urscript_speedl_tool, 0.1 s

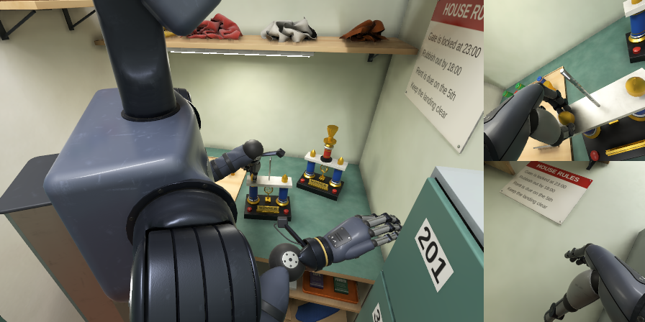R 294 465 378, 81 54 22, 52 -84 14, 96, tips 15 -12 123, 21 106 124, 4 106 125, -13 107 122, -28 104 102. L 44 634 835, 0 100 0, 4 0 -100, 19, tips 16 -30 124, 23 -64 125, 6 -64 125, -10 -40 65, -21 -39 59. Base. Camera 1602, -1 55 83, 100 1 0

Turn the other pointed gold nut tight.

speedl(in_tool([0.000, 0.000, 0.000, 0.00, 0.00, 0.00]), a=5) # right
rq_move(0) # right
set_thumb([0.000, 0.000, 0.000]) # right
set_index([0.000, 0.000, 0.000]) # right
set_middle([0.000, 0.000, 0.000]) # right
set_ring([0.000, 0.000, 0.000]) # right
set_little([0.000, 0.000, 0.000]) # right
speedl(in_tool([-0.001, 0.003, 0.003, 0.00, -0.01, 1.85]), a=5) # left
rq_move(249) # left
set_thumb([-0.003, -0.012, -0.003]) # left
set_index([0.000, 0.000, 0.000]) # left
set_middle([-0.003, 0.011, -0.001]) # left
set_ring([0.000, 0.000, 0.000]) # left
set_little([0.000, 0.000, 0.000]) # left
set_base([0.000, 0.000, 0.00])
